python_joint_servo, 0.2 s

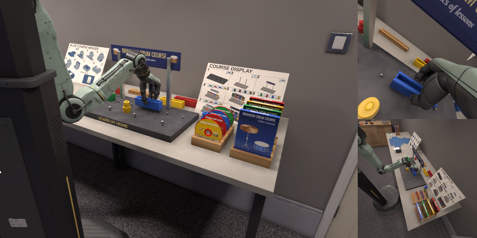R joints 45 4 117 10 -85 -12, 467 -308 80, 2 2 -100, 86 -50 1, 31, tips 19 29 148, 31 78 150, 8 80 149, -14 52 68. Torso joints 640. Base. Camera -652 -425 485, 91 -4 -41, -2 -100 4
arm.servo_j([0.782, 0.070, 2.048, 0.170, -1.487, -0.205])
arm.gripper.move(0.031)
arm.move_thumb(0.019, 0.029, 0.148)
arm.move_index(0.031, 0.078, 0.150)
arm.move_middle(0.008, 0.080, 0.149)
arm.move_ring(-0.014, 0.052, 0.068)
torso.move(0.640)
base.move(0.000, 0.000, 0.000)

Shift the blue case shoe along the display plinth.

arm.servo_j([0.784, 0.063, 2.027, 0.173, -1.458, -0.201])
arm.gripper.move(0.016)
arm.move_thumb(0.021, 0.050, 0.143)
arm.move_index(0.029, 0.066, 0.147)
arm.move_middle(0.007, 0.071, 0.146)
